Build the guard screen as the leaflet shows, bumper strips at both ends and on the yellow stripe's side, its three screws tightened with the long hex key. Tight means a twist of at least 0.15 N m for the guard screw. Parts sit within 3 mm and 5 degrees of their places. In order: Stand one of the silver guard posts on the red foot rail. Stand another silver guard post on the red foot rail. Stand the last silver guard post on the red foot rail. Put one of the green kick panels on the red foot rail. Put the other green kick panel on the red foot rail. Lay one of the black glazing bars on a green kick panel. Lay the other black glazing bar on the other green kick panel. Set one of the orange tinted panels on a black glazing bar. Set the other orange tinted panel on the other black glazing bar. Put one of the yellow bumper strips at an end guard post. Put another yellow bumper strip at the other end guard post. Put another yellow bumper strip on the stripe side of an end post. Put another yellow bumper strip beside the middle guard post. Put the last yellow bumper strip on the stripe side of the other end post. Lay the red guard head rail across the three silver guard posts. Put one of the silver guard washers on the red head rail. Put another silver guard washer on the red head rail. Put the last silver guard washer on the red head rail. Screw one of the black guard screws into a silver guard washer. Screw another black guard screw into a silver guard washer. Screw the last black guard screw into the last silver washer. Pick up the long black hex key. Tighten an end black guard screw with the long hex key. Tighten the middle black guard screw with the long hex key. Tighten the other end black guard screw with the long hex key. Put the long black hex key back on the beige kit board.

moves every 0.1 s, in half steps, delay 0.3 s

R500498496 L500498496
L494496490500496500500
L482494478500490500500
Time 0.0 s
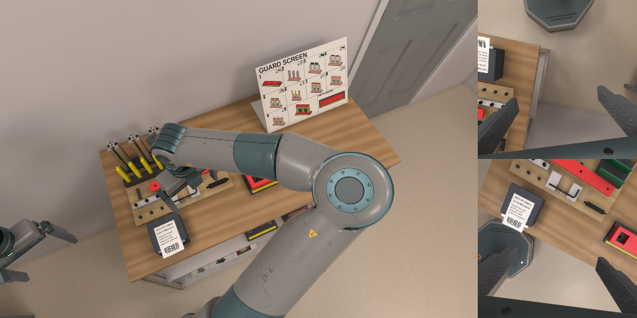C562 R459687319500600500572500569128e534596285 L363695277500600500428500431128e309622211

L460490458500480500500
L440486436500470500500
L423482421500462500500
L415480413500458500500e441482402
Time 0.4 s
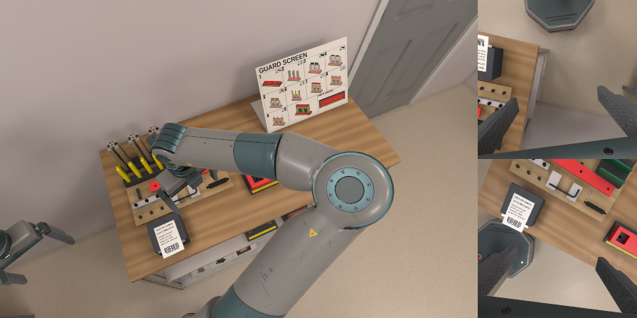C562 R459687319500600500572500569128e534596285 L362695275500600500430500428128e308622210

L415480411500456500500e445482398
L415480411500456500500e449488396
L417480413500456500500e453492394
L415482413498456500500e459494392
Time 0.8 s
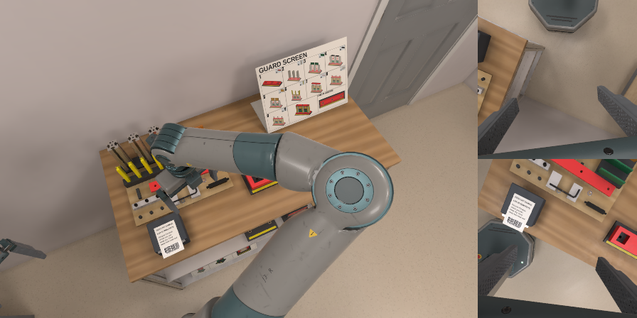C562 R459687319500600500572500569128e534596285 L348692262500600500449500414128e298620196

L413480413498456500500e465496392
L413480411498456500500e469500390
L415480413500456500500e473504390
L417482413500456500500e479506394
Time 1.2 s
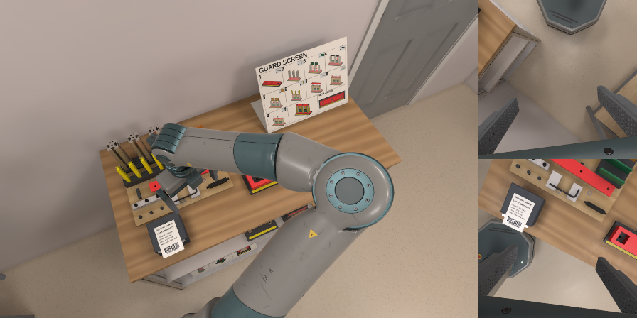C562 R459687319500600500572500569128e534596285 L332689246500600501475501403128e289617176

L429484424498462500500e485506410
L448488442498472500500
L468492464498484502500
hold
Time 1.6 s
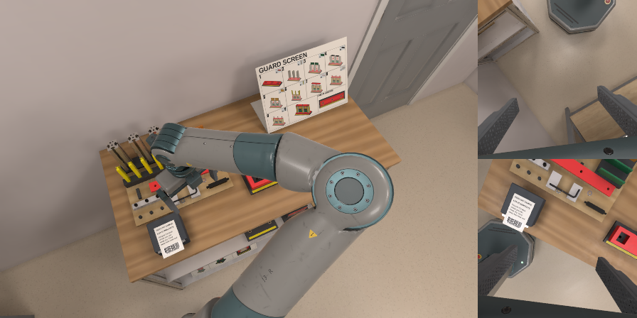C562 R459687319500600500572500569128e534596285 L317685231500600501503501400128e284618155

hold
L500498498500500500500
hold
hold
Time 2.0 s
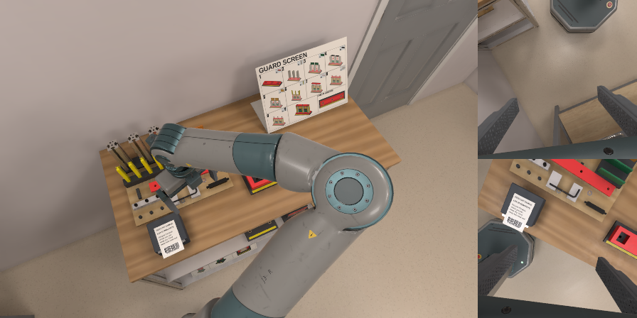C562 R459687319500600500572500569128e534596285 L311684225500600500513500401128e283618145

hold
R502498496
R502500496500502502500
R504500494498504504500
R504502492498506504500e514520504
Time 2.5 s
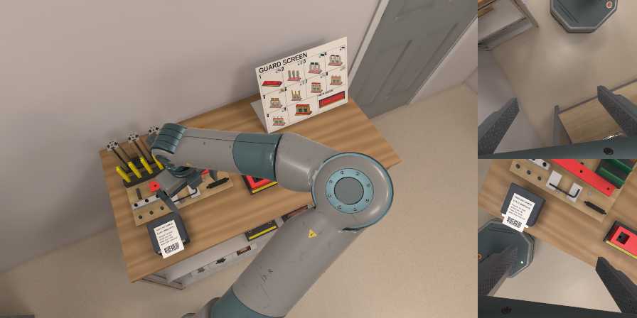C562 R459687319500600500572500569128e534596285 L311684225500600500513500401128e283618145

R506504492496508506500e518528504
R506506490496510506500e522532506
R506506488494510508500e526536504
R504508484494510508500e528542506
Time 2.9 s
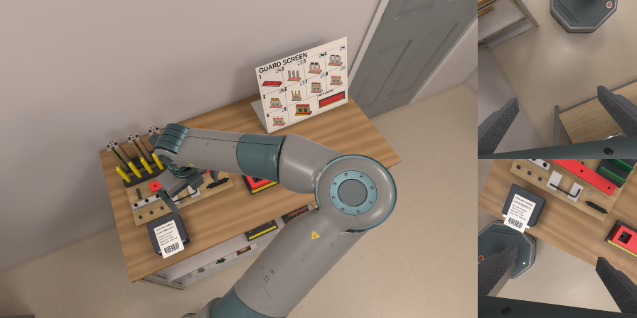C562 R459687318498600499574502568128e535598284 L311684225500600500513500401128e283618145

R502512482492512510500e528550508
R500512482492512510500e528554510
R498514480490514510500e528560512
R494516476488512510500e526566514
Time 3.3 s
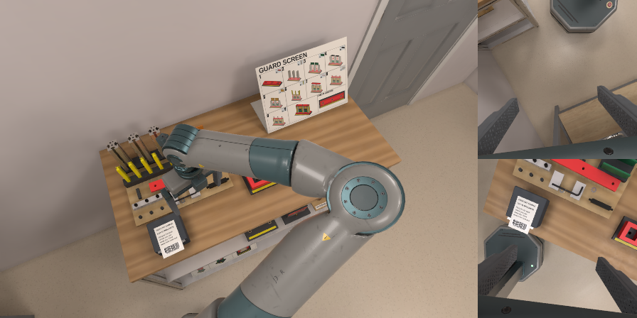C562 R460689317493600496578508563128e541604285 L311684226500600500513500401128e283619145

R488518474488512512500e524572516
R482518472486510512500e522578520
R476516470486510512500e514582526
R470516468486508512500e508588530
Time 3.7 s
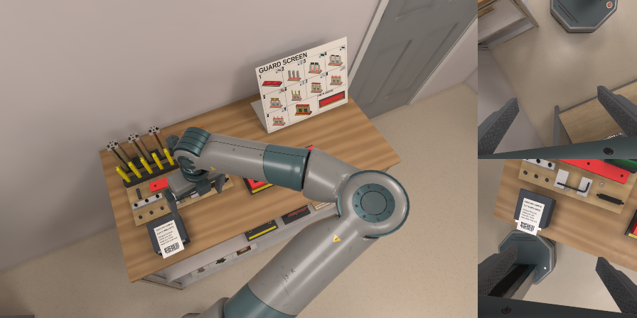C562 R460692314486599491582517555128e546615286 L311684225500600500513500401128e283619145

R466514468486506510500e502588534
R462514466484504510500e492590538
R456512464484502510500e484590542
R450508462486500508500e476586546
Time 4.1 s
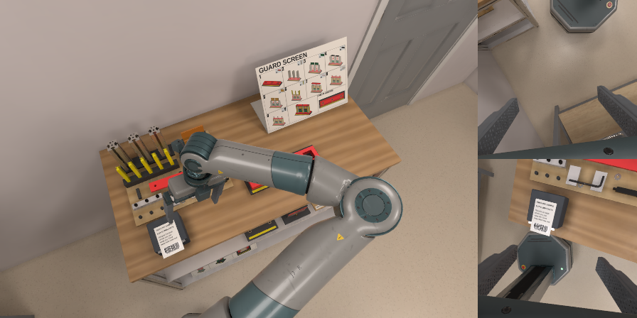C562 R456695309477596484583528548128e550629289 L311684226500600500513500401128e283619145

R446504460486498508500e462582552
R444502458488496506500
R442496456488494504500
R442492456490494502500e436562558 Le500500502
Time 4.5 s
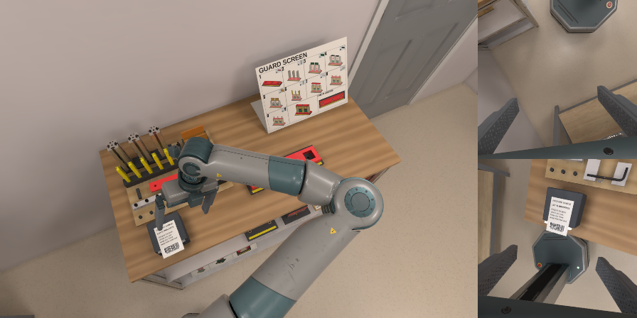C562 R447698302471592474582538543128e547647298 L311684226500600500513500401128e283619145

R440490456492492500500e430552560
R440486456496490500500e422538559
R442482454498488498500e416528559
R448480456500488496500e414516555 L500500496
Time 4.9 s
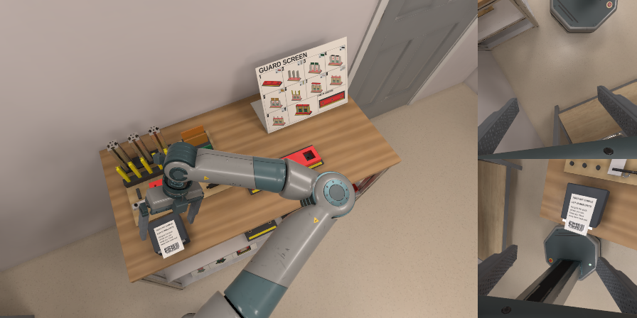C562 R438698296470590468580543543128e540657305 L311684226500600500513500401128e283619145

R450478458502488494500e410506553
R454478460506488494500e406496549
R458476462508488492500e406490547
R464476464510488492500e408480539
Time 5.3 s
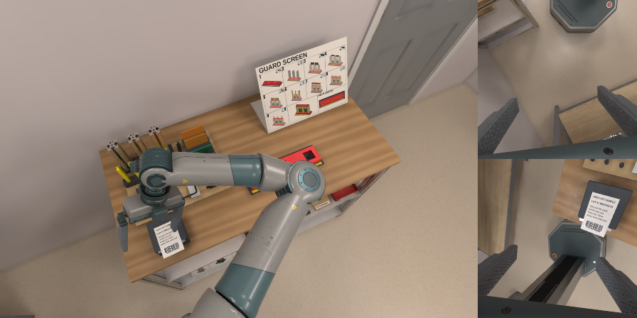C562 R427695289473589464577542547128e526662315 L311684226500600500513500401128e283618145

R468474466512488492500e408470535
R470474468514490492500e412460529 Le500498504
R476478470516490490500e416458525
R478474476516492490500e418452519
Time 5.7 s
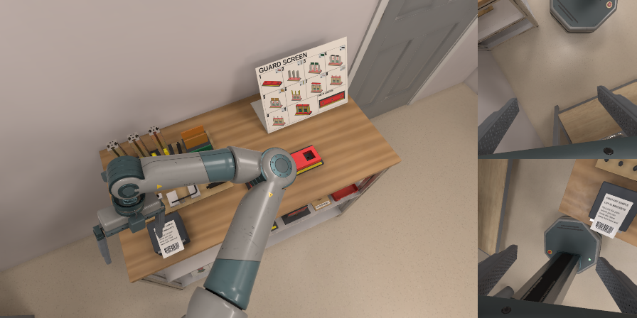C562 R419692283480592466576536555128e509660323 L311684225500600500513500401128e283619145

R480476478518494490500e426446514
R484478482518494492500e432448508
R488478484518494492500e436448504
R490478486518496492500e444454504
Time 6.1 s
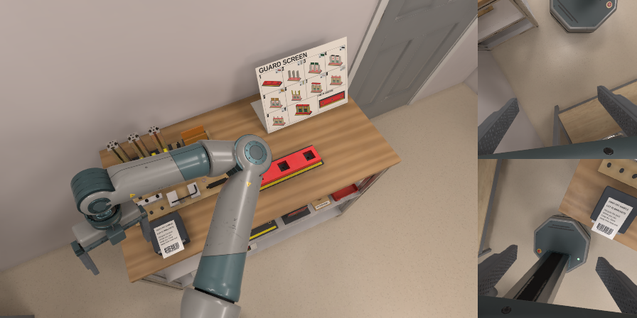C562 R414687278488596474574526562128e494652328 L311684225500600500513500401128e283618145

R492480488516498492500e446452498
R494482490516498494500e454456496
R496484492514498496500e464460494
R498486494514498496500e468464494
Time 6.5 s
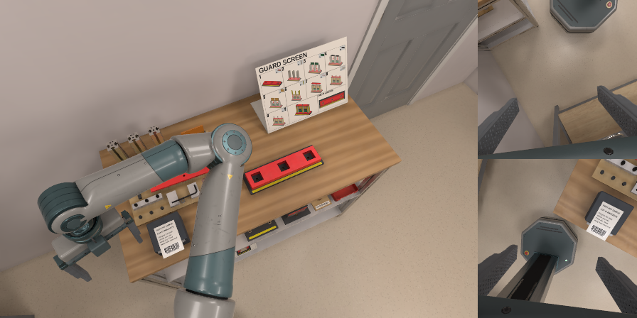C562 R411684275494599485573514567128e482642329 L311684225500600500513500401128e283618145

R498488496512500496500e472468494
R498488496510500496500
R498490496506500498500
R500494496504500500500
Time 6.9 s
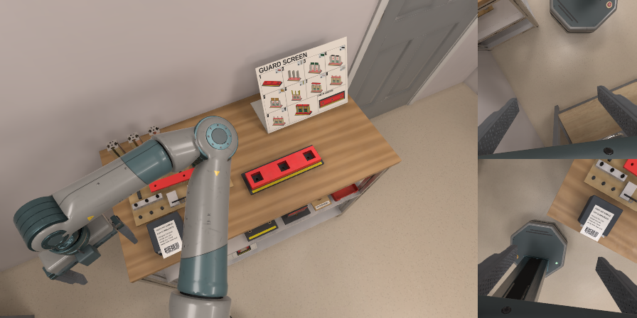C562 R410681274498600494573505569128e476634329 L311684225500600500513500401128e283618145

R502496498502500500500
hold
hold
hold
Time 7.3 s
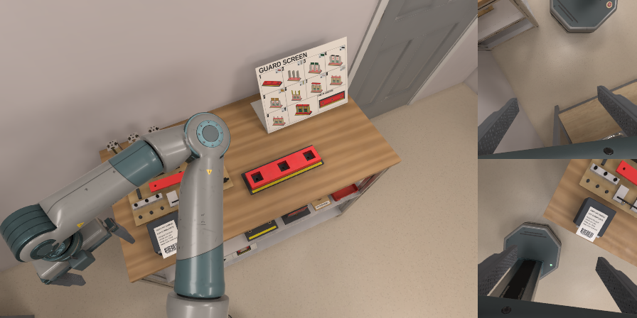C562 R409679274500600499573501569128e472631328 L311684225500600500513500401128e283618145

hold
hold
R502498496
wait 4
B501497497
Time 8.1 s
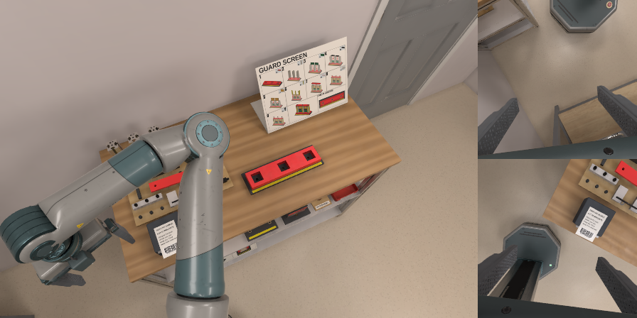C562 R410679274500600500573500569128e472630328 L311684225500600500513500401128e283618145

B502490492
B503482486
B504474480
B505467473
B506460468
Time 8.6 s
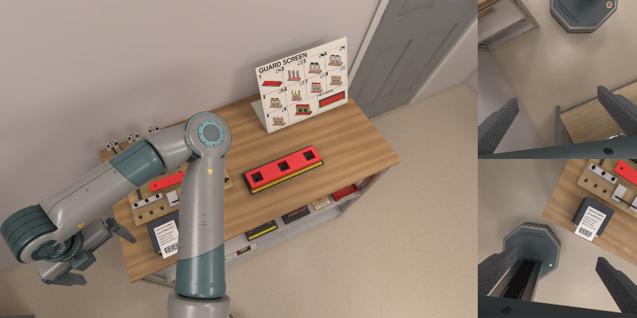C562 R411679274500600500573500568128e474630329 L312684227500600501512501401128e283618148

B507454463
R504498498 B508449459
B508444455
B509439451
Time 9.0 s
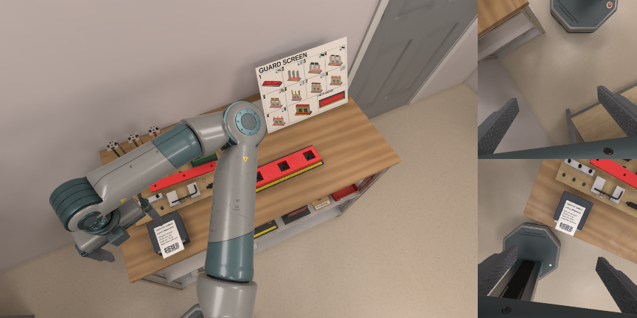C562 R429679288500600500578500562128e496630337 L326684249500600500504500400128e291618171

B509435448
B509433446
B509431444
B510430443
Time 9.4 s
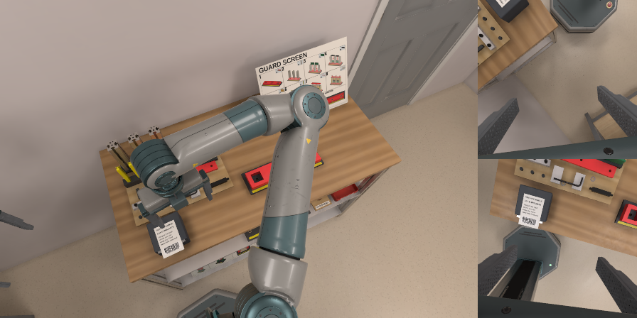C562 R460679307500600500586500551128e533630346 L353684282500600500490500400128e308618210

B510430444
B509431444
B509432445
B509435448
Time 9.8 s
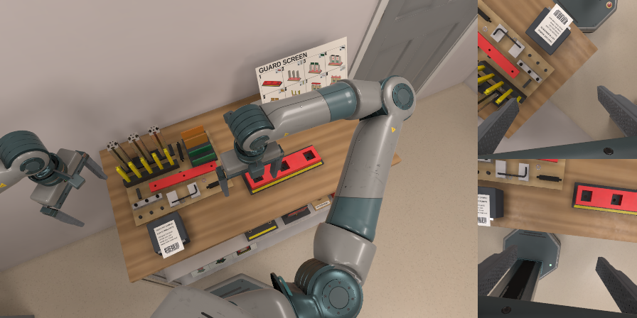C562 R503679325500600500593500536128e581630351 L393684318500600500474500404128e336618254

B509438451
B508442453
B507447457
B507453462
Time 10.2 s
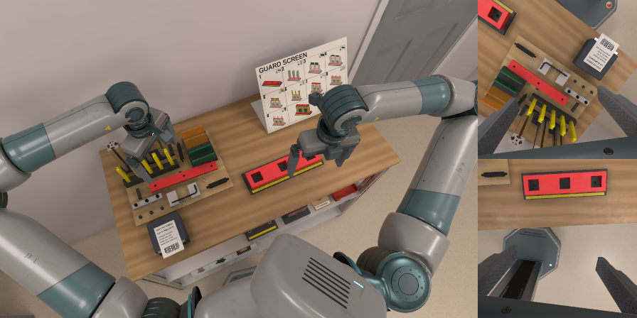C562 R548679335500600500598500520128e629630347 L438684346500600500458500409128e371618293

B507460467
B506467473
B504473479
B503480484
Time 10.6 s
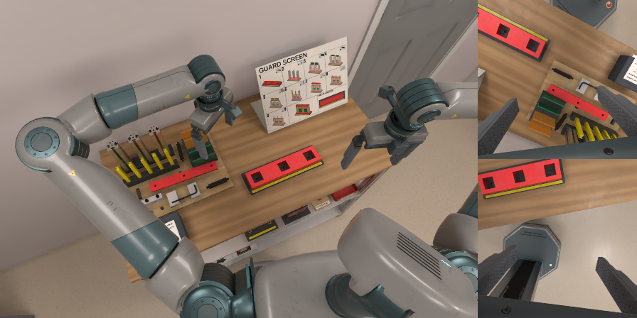C562 R584679337499600500600501507128e666630339 L477684363500600500446500416128e403618319

B502488490
hold
hold
L492500498
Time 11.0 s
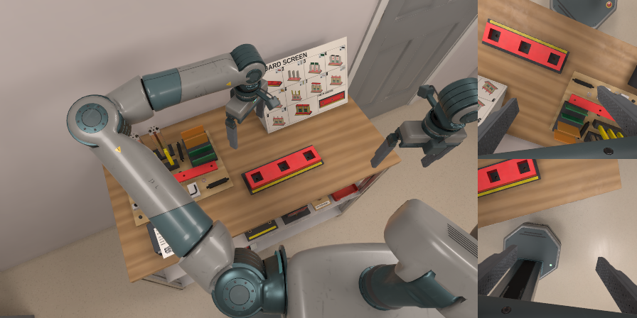C562 R602679336499600500600501500128e684630333 L498684370500600500441500419128e421618330

L482504502500496500500
L470512508500490502500
L438524516500478504500
L408534523500470504460
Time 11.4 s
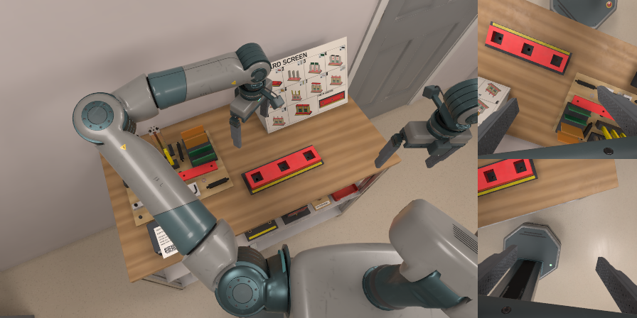C562 R603679336500600500600500499128e686630332 L499684370500600500440500420128e423618332

L386542529502464506460e450532460
L378544531502462506460
L378544531502462506470
L378544531502462506500
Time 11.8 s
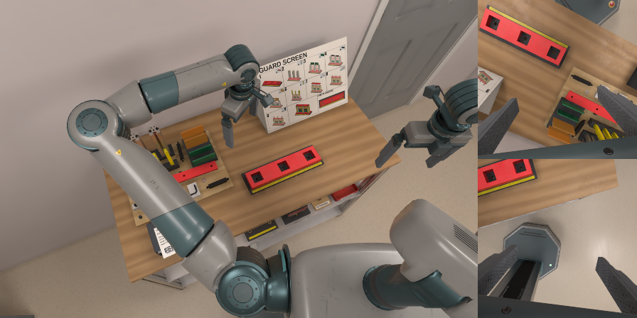C562 R604679336500600500600500499128e686630332 L489688373498600500450499414116e417622328

L380544531502462508500
L380544531500462508500e474530474
L380544531500462508500e478524476
L380544533502462508500
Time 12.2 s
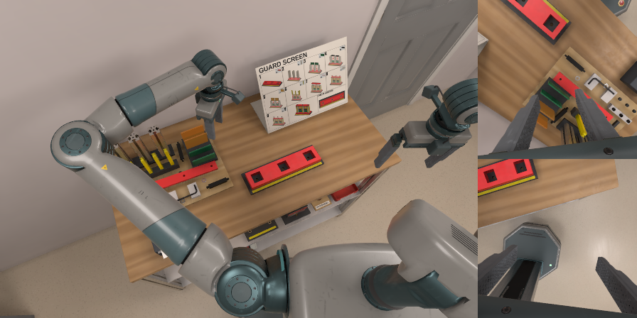C562 R603679336500600500600500499128e686630332 L467696379496600500471499404058e408629320

L380544533502460508500
L380544531502460508500
L380544531502462506500
L380544531502462508500e498520504
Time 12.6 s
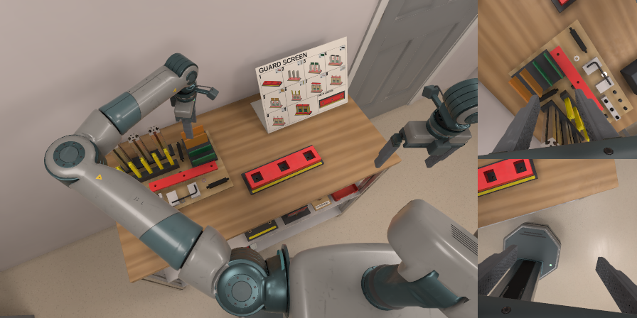C562 R603679336500600500600500499128e686630332 L445705385492600498495498400058e403634315

L382542531502462508500e504516512
L390540531502464508500e508516516
L414530525504472506500e508514518
L440520516502480504500
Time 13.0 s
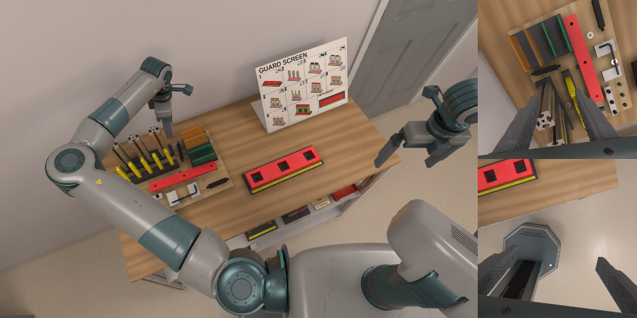C562 R603679336500600500600500499128e686630332 L423714391489599496520498402058e401640314

L470508510502490504500
hold
L500498500
L502496498
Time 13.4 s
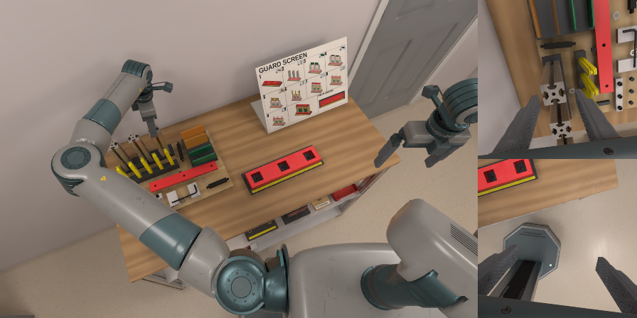C562 R603679336500600500600500499128e686630332 L406720396487599494538499408058e402642316

hold
hold
hold
L504496498
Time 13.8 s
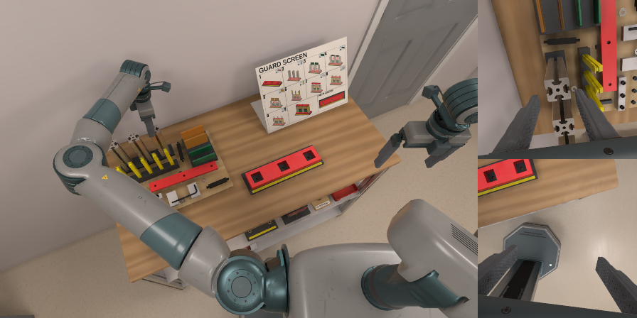C562 R603679336500600500600500499128e686630332 L404721397486599494540500408058e403642317

L506494496
hold
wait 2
L504500498
L506510498
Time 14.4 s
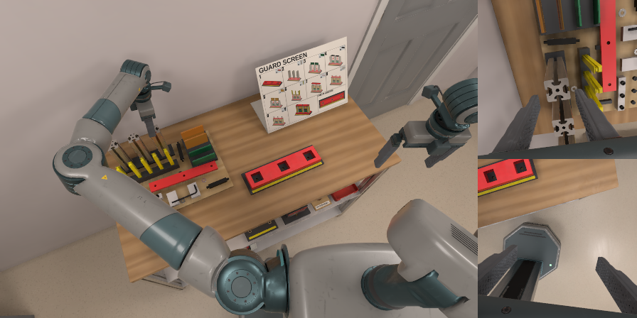C562 R603679336500600500600500499128e686630332 L405720397486599494540500408058e403642317

L508522498
L506542498
L504558498
L504562498502498500500
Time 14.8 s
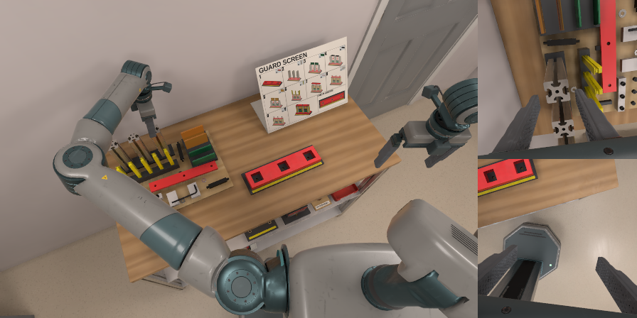C562 R603679336500600500600500499128e686630332 L405722397486599494540500408058e403642317

L502552498
L502534496
L502518496
L502506496
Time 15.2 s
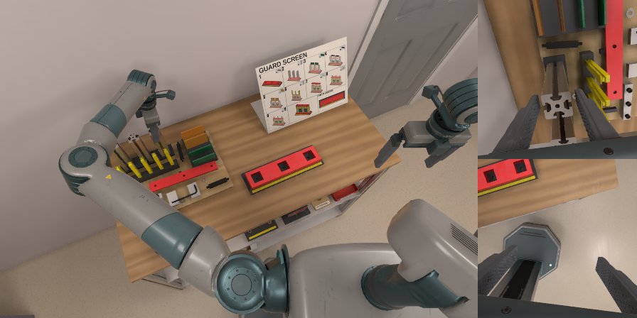C562 R603679336500600500600500499128e686630332 L406732397486599494540500409058e403646318

L502500498
hold
L502496498500500500460
L502496498500500500460
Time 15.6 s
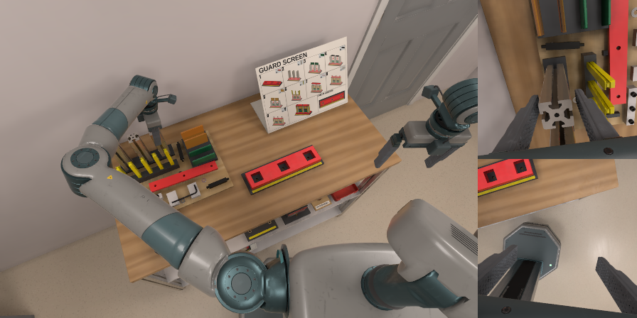C562 R603679336500600500600500499128e686630332 L406736397486599494541501409058e403648318

L502496498500500500460
L502496498500500500490
L502488498500500500490
L502474498500500500490
L502444498
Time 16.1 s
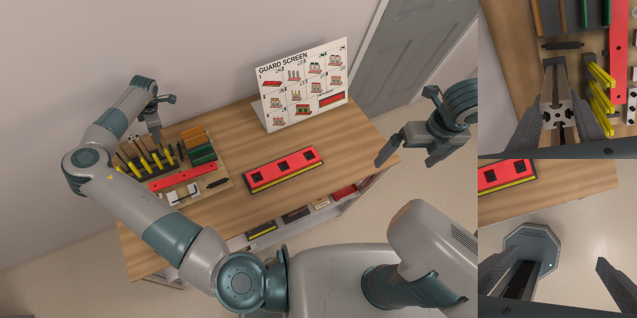C562 R603679336500600500600500499128e686630332 L406736397486599494541500409040e403648318

L502410498
L508384496e502458492
L520374494e506450496
L544390484e506454496
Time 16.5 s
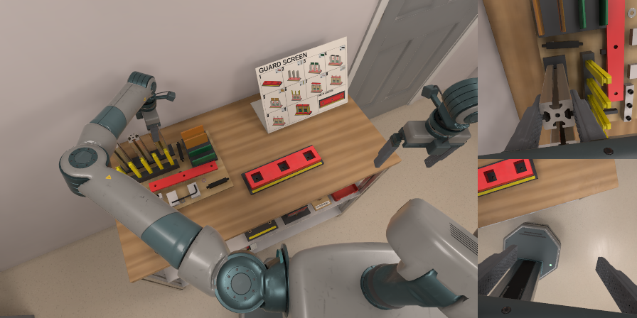C562 R603679336500600500600500499128e686630332 L406730397486599494541500409040e403647318

L578424473e504466494
L604460465e504480500
L618490461e506490506
L622506459e510494514
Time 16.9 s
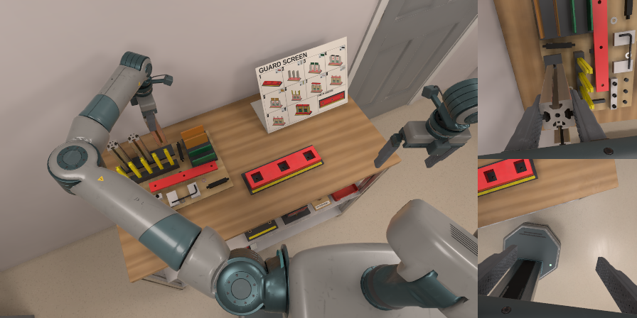C562 R603679336500600500600500499128e686630332 L410710395486599494541500409040e402639315

L624514457e514494520
L626514457e518492526
L626516455e522494532
L626516457e528490538
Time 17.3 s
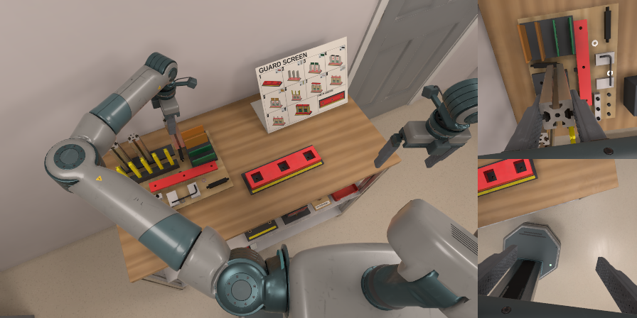C562 R603679336500600500600500499128e686630332 L431709389486599495541501409040e403636315

L624516457
L624516459
L624516457
L624516457e552492560
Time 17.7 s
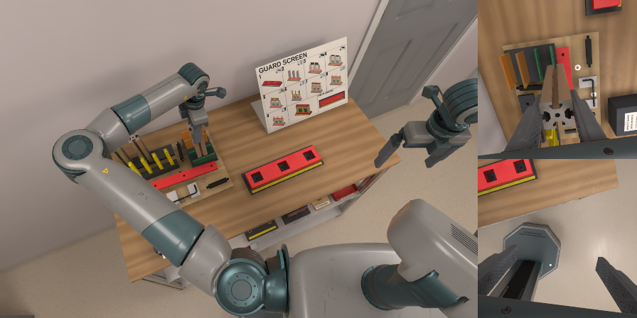C562 R603679336500600500600500499128e686630332 L453712381486599495541501409040e406635320

L624516457e558488562
L624516457e568488566
L624514457e574492568
L618522459e578500567
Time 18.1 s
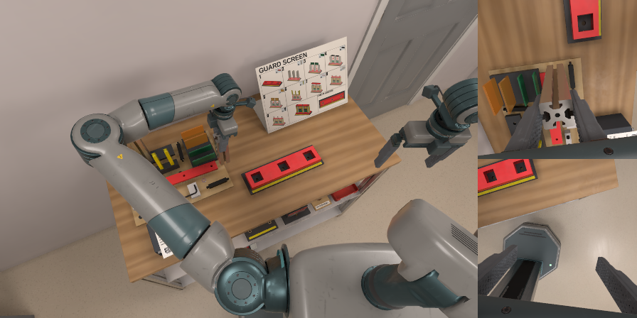C562 R603679336500600500600500499128e686630332 L474715374486599494541501409040e414633329

L608536463e574510564
L580548469e562520552
L546548482
L518536490
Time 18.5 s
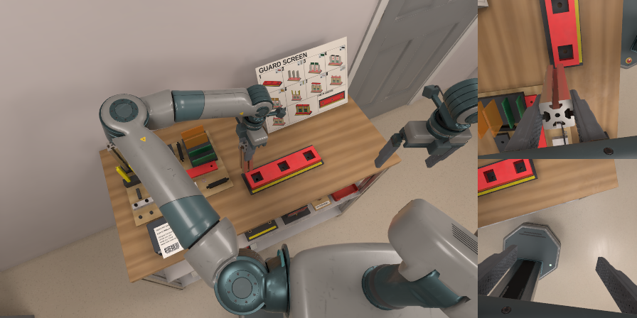C562 R604679336500600500600500499128e686630332 L496719367486599494541501409040e427631340

L504518496
hold
hold
hold
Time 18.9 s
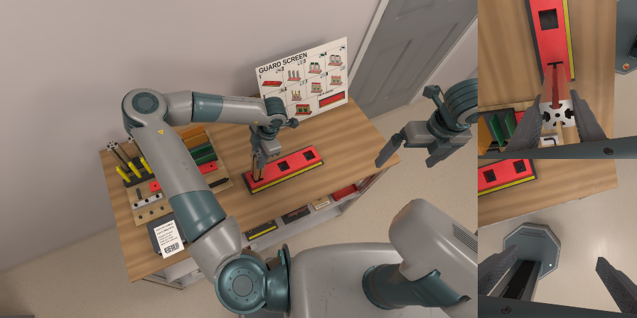C562 R604679336500600500600500499128e686630332 L505727364486599494541500409040e435635348

hold
hold
L498498498
L496498498
hold
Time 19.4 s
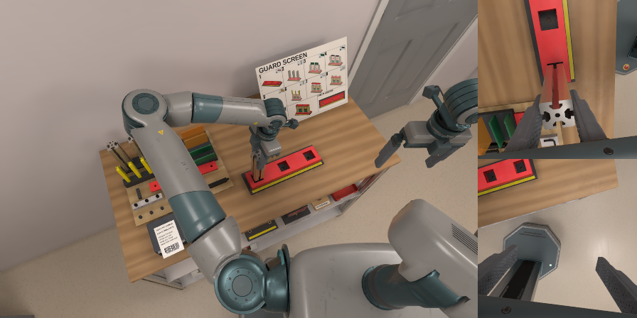C562 R604679336500600500600500499128e686630332 L505728364486599494541500409040e435635348

hold
hold
L502502502492500502500
L504510508484502506500
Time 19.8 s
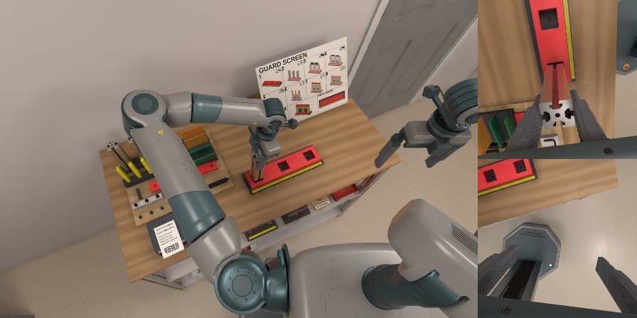C562 R604679336500600500600500499128e686630332 L504728364486599494541500409040e435635348

L508516516478502508500
L508518518480500508500
L506514512
L502508504496500502500
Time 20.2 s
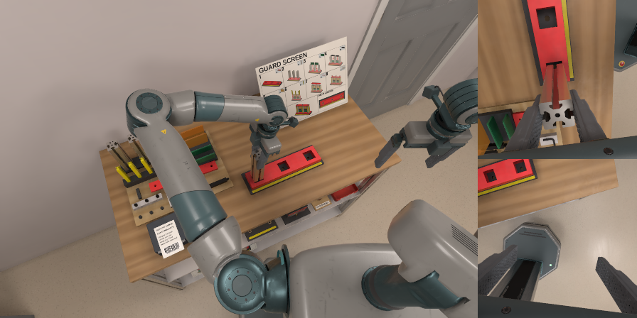C562 R604679336500600500600500499128e686630332 L504729365484598488540495409040e437636349

L500502500
L502498504
L502500508
L504500510502500500500
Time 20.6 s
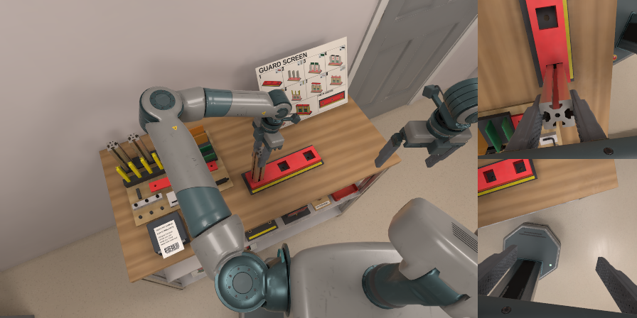C562 R604679336500600500600500499128e686630332 L506732368481596481541490409040e442639353

L500500500510500498500
L496500488520500494500
L492504480526500490500
L490506480526500490500
